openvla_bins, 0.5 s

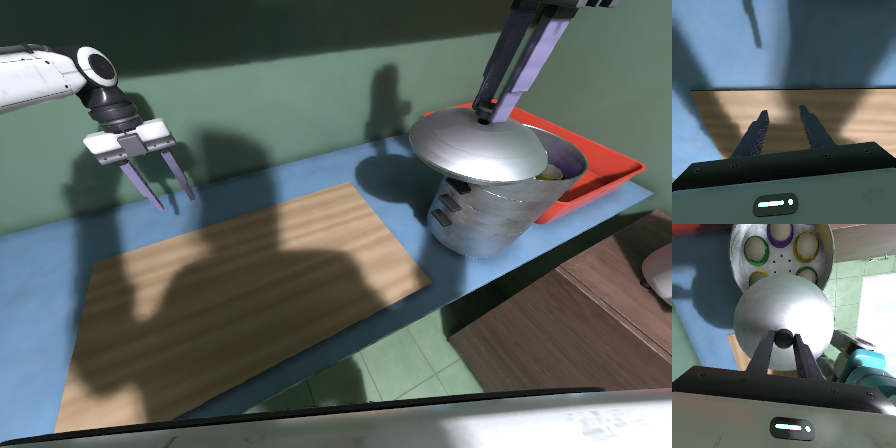R 242 -183 349, -1 65 76, 16 75 -64, 35. L -384 -58 534, 11 76 64, 83 -43 36, 57. Base. Head -4 50. Camera 495, 0 -64 -77

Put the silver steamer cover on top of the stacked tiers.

205 108 146 129 128 128 52 128 128 128 128 128 128 114 128 128 128 128 128
